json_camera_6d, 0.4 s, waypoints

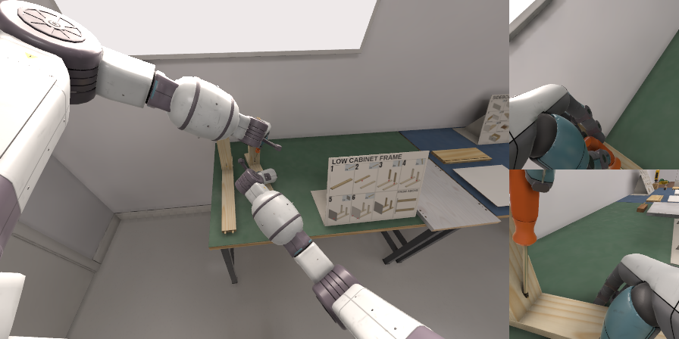R 39 50 952, -19 22 96, 94 -24 24, 34, tips 22 20 153, 22 94 155, 9 55 79. L 20 -123 843, -14 41 90, -32 85 -43, 6, tips 32 -46 152, 35 -79 155, 8 -67 152. Base. Head 2 46. Camera 1538, 0 -70 -72
{"right": {"position": [0.039, 0.050, 0.952], "rotation": [-0.284, -0.946, 0.156, 0.940, -0.243, 0.241], "gripper": 0.034, "thumb": [0.022, 0.020, 0.153], "index": [0.022, 0.094, 0.155], "middle": [0.009, 0.055, 0.079]}, "left": {"position": [0.020, -0.123, 0.843], "rotation": [0.939, 0.343, -0.013, -0.315, 0.846, -0.429], "gripper": 0.006, "thumb": [0.032, -0.046, 0.152], "index": [0.035, -0.079, 0.155], "middle": [0.008, -0.067, 0.152]}, "base": [0.000, 0.000, 0.000], "head": [0.036, 0.802]}

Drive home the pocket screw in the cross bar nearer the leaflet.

{"right": {"position": [0.039, 0.050, 0.952], "rotation": [-0.297, -0.941, 0.160, 0.935, -0.253, 0.248], "gripper": 0.018, "thumb": [0.024, 0.049, 0.147], "index": [0.026, 0.065, 0.147], "middle": [0.009, 0.054, 0.080]}, "left": {"position": [0.019, -0.120, 0.844], "rotation": [0.970, 0.241, 0.033, -0.203, 0.878, -0.434], "gripper": 0.000, "thumb": [0.013, -0.069, 0.141], "index": [0.031, -0.058, 0.148], "middle": [0.009, -0.067, 0.152]}, "base": [0.000, 0.000, 0.000], "head": [0.037, 0.802]}
